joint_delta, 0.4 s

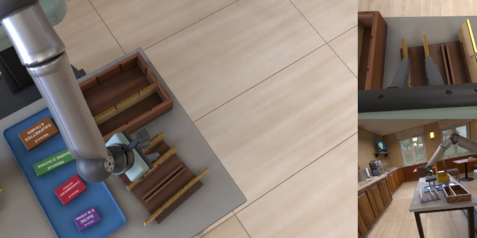R joints -13 52 -13 86 58 61 52, 618 184 104, -6 61 -79, 100 10 0, 27. Torso joints 536. Camera 901 31 1148, -28 23 -93, 54 84 5

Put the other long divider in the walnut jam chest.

R527640478193439615623500
